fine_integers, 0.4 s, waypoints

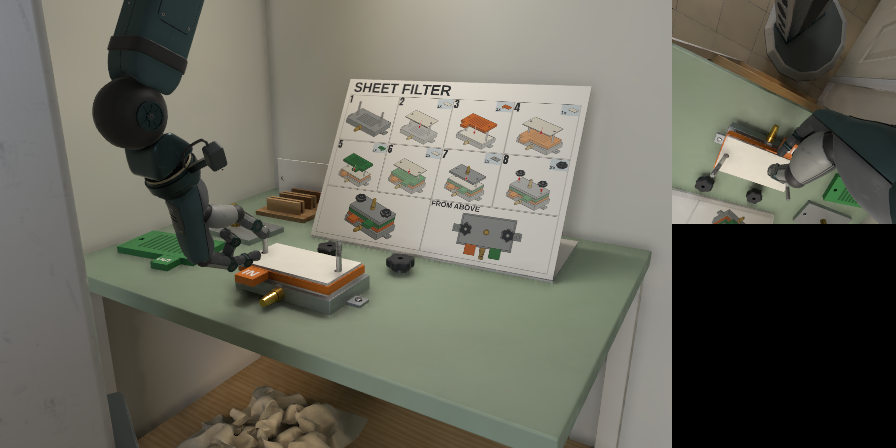R 181 -337 90, 23 -89 -39, 3 41 -91, 7, tips 15 31 124, 15 62 126, 7 43 74. Base. Camera -528 -105 361, 85 -42 -32, -45 -89 -2
18082,-33739,8957,-1534,24546,-15955,679,1519,3103,12436,1524,6235,12553,665,4328,7369,0,0,0

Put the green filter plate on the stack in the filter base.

19425,-33296,10457,1789,24604,-15483,5227,1513,-474,12446,1420,9819,12560,661,4334,7389,111,0,4
